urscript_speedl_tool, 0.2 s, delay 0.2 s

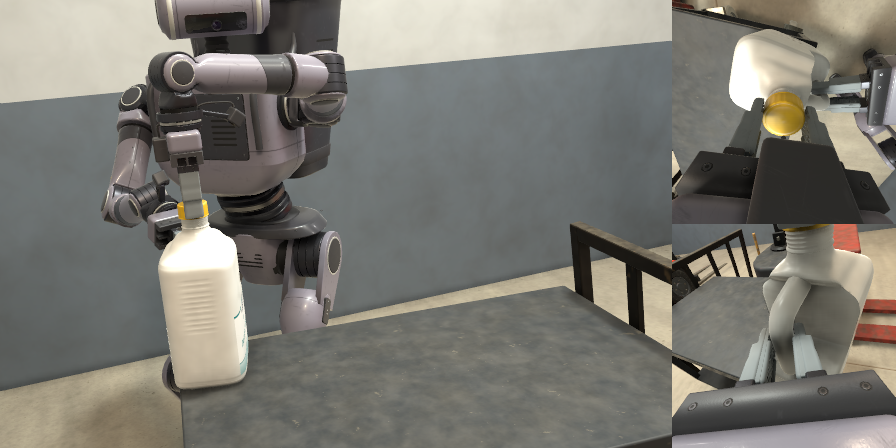R -252 356 1101, 62 30 -73, -76 0 -65, 24. L -246 256 1032, 1 100 -1, -26 1 97, 46. Camera 536, -2 28 96, 100 7 0

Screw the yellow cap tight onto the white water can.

speedl(in_tool([0.000, 0.000, 0.000, 0.00, 0.00, 0.00]), a=5) # right
rq_move(255) # right
speedl(in_tool([-0.006, 0.002, -0.002, 0.00, 0.00, 0.00]), a=5) # left
rq_move(156) # left
